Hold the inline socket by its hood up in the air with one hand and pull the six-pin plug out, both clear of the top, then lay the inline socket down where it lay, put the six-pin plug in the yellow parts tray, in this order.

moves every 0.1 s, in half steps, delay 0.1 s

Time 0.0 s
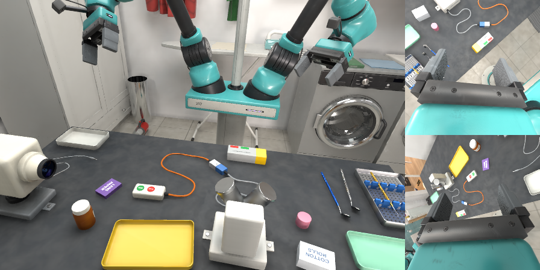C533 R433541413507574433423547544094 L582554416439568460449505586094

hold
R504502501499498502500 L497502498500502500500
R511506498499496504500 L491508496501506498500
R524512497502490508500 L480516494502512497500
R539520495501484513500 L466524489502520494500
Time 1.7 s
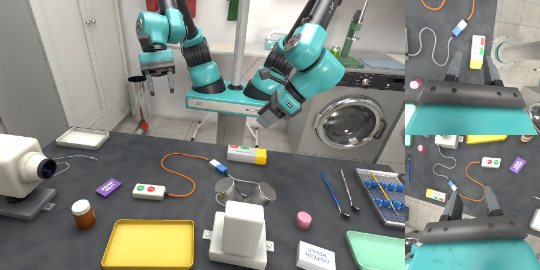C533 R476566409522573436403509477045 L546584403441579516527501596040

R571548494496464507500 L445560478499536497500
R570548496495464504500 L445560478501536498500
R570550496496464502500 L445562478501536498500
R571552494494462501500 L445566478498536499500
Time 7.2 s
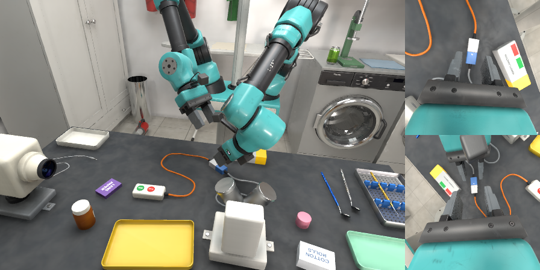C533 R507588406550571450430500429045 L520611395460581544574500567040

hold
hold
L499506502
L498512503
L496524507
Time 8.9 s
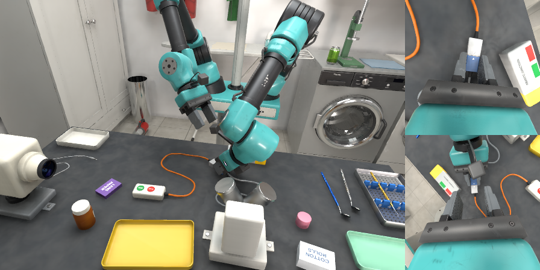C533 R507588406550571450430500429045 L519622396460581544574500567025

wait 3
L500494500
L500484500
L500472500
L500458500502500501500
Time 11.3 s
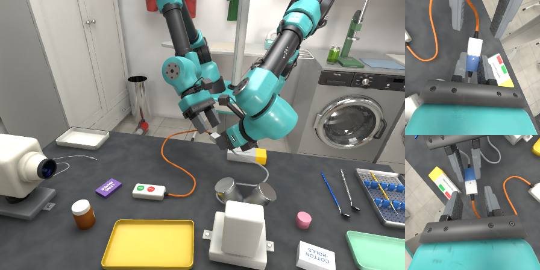C533 R510592404550571450429500429045 L519597396449570550570500571024

R513514487
R509508494
hold
hold
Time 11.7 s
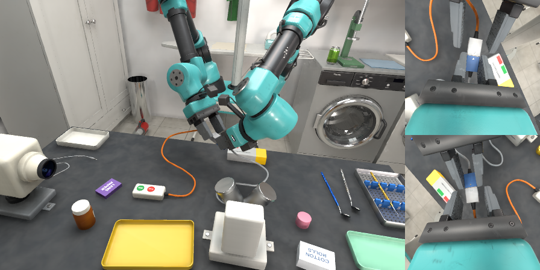C533 R513595401550571450429500430045 L519597396449569550570500571024

hold
R500500500500500500460
R500500500500500500460
R500500500500500500460
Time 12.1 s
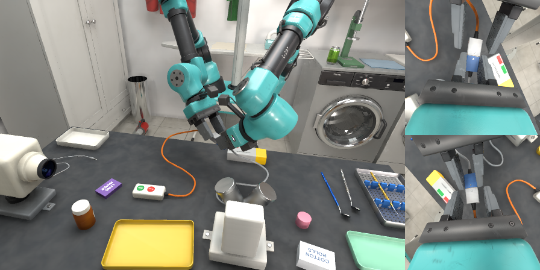C533 R514595401550571450429500430039 L519597396449569550570500571024

R500500500500500500465
hold
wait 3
R496498502
R494498506
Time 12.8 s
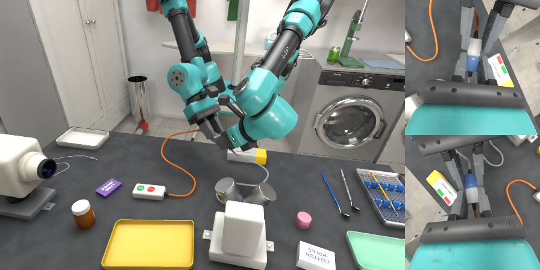C533 R514595401550571450429500430024 L519597396449570550570500572024

R493498507
R492498509
R488496511
R487496513
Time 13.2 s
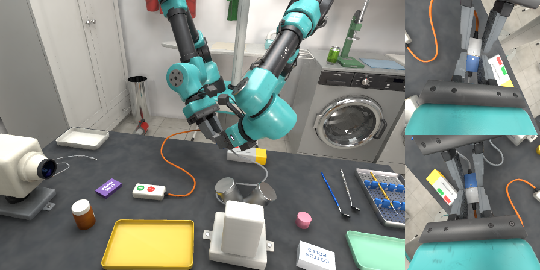C533 R513595402550571450429500430024 L519597397448569551570500571025

R486496514
R483494518
R484494516
R487496513
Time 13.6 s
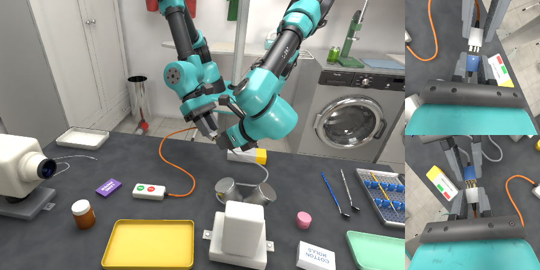C533 R510594405550571450429500430024 L519597396449569550570500571025

R491498511
R492498509
hold
hold
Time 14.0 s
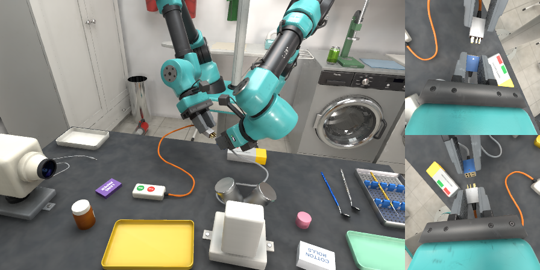C533 R508593407550571450429500430024 L519597396449569550570500571024

hold
R495500489500502500500 L500512500498500499500
R491500474501504498500 L500526500495502497500
R483502453501508496500 L500546500491504492500
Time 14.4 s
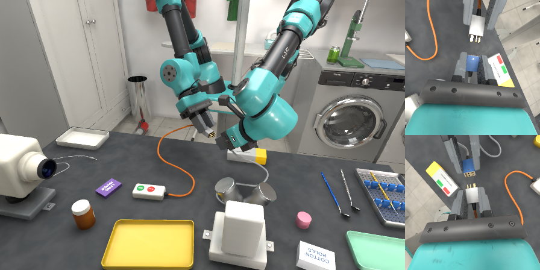C533 R507593406549571450429500430024 L519598396449570550570500571024

R475502430502510494500 L500562500486506488500
R468500411502512494500 L500572500486508488500
R463500401499514494500 L498574499487508487500
R460500394499516494500 L499562497491504492500
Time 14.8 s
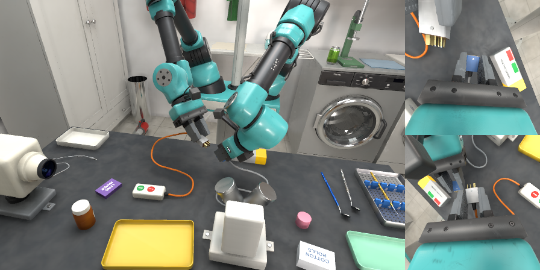C533 R502594392548570448424504435024 L519611396456577546573500568024

R462498395498516496500 L500540500
R461500392497518498500 L502524501498500499500
R458500393494518498500 L500512500
R458504393493518500500 L500504500
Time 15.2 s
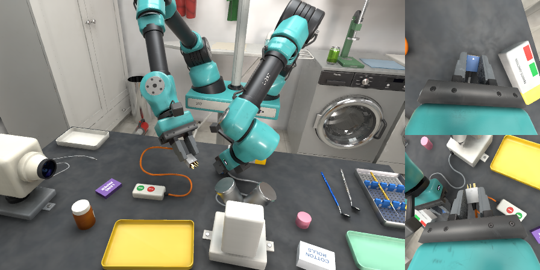C533 R494594369543569441417505445024 L519621396460581544574500567024

R460510391493518503500 L500504500500500500516
R462524398493520503500
R463538403493520503500
R472552423496518502500
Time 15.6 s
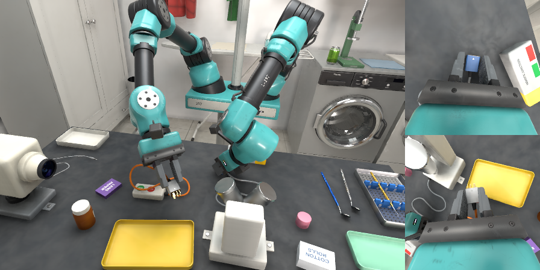C533 R485597346533566433410502457024 L519622396461581544574500567036

R478558442499516502500
R487544462499512502500
R492524480
R497510491497504501500
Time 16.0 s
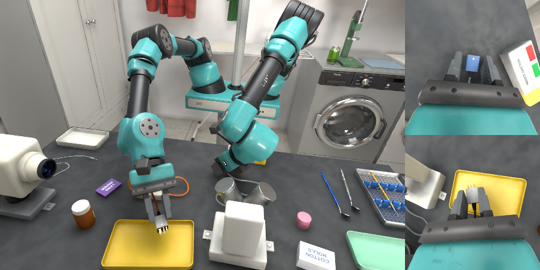C533 R481608334525566429405500468024 L519622396461581544574500567040

R498506496
R501502498500500500500
hold
R500500500
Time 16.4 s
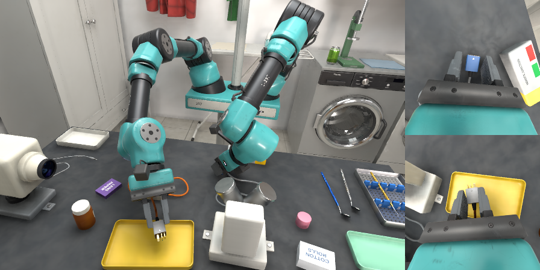C533 R480609332523565428405500469024 L519622396461581544574500567040

hold
hold
hold
hold
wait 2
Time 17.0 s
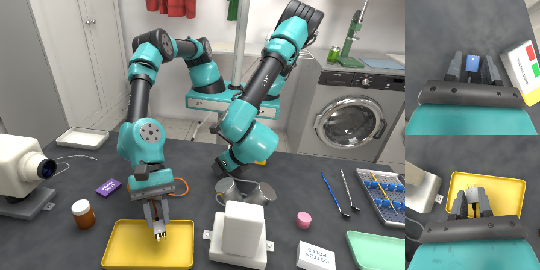C533 R480609332523565428405500469024 L519622396461581544574500567040

hold
R500506500 L501490498
R501514503 L502476497
R500524507 L503456495
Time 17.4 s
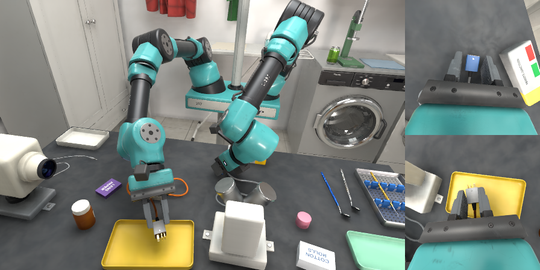C533 R480610332523565428405500469024 L519621396461581544574500567040

R500532507 L507438493
R499534504 L511424488
R501530503 L514418483500500500530
R500520500 L514422483
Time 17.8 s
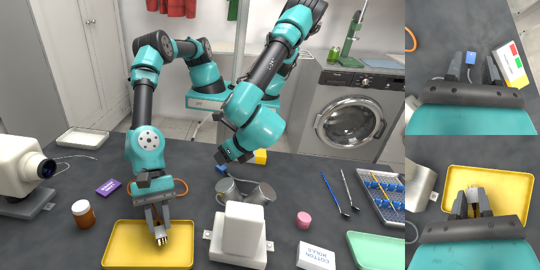C533 R480616334524565428405500469024 L521608394461581543574500567040

R500510500 L513432484
R500504500 L511450488
R501504498500500500516 L507470493
L502486497
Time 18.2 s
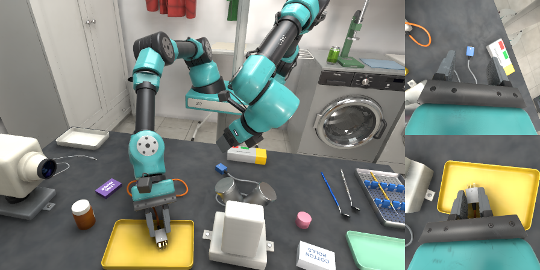C533 R480619334523565428405500469024 L524593391461581543574500567068

hold
hold
hold
hold
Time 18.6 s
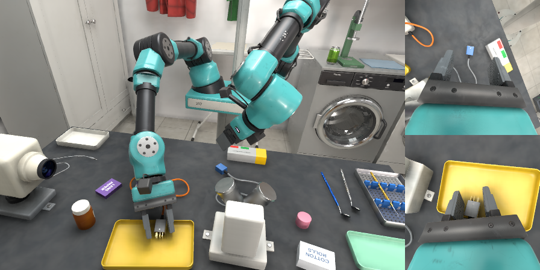C533 R480620334523565428405500469040 L524592391461581543574500567070

hold
R499490502
R498478506
R497458508
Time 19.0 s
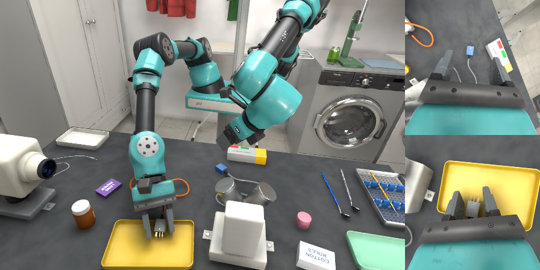C533 R480619334523565428405500469040 L524592391461581544574500567070

R497442512
R493428522
R491422528500500500530
R491426528
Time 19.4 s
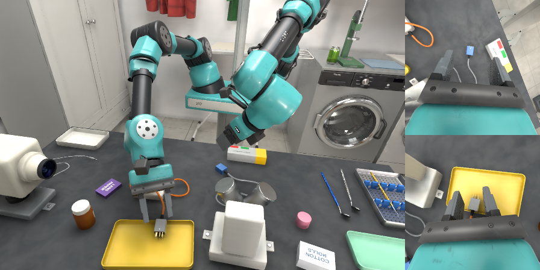C533 R479607337523565428405500469040 L524592391461581544574500567070

R494434527
R497456519
R497474512
R497488505
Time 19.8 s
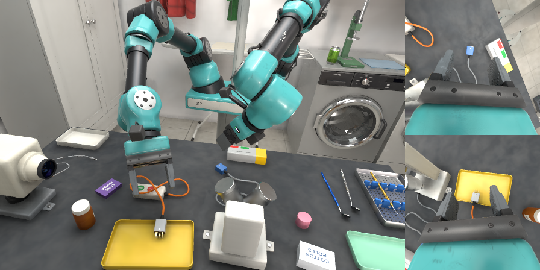C533 R477593342523565428405500469069 L524592391461581544574500567070

hold
R500500500
hold
hold
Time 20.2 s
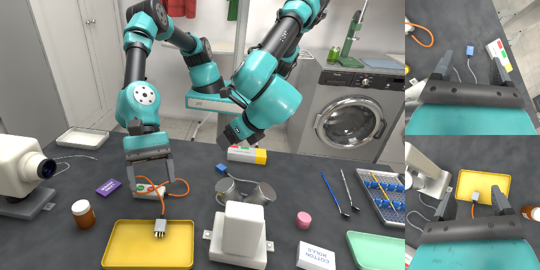C533 R477591343523565428405500469070 L524592391461581544574500567070

hold
hold
hold
hold
